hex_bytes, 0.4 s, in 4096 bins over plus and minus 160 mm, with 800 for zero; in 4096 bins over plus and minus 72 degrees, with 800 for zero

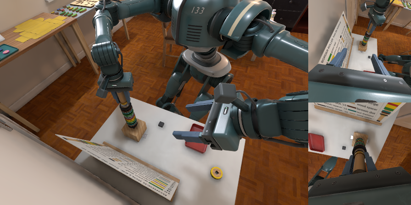R -160 448 372, 0 100 0, -100 0 2, 31. L 50 319 188, -70 61 37, 47 1 88, 74. Base. Camera 728, -7 79 61, 100 8 0

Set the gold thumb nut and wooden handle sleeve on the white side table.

8008008008017FF82095480080080080080080053C800800800
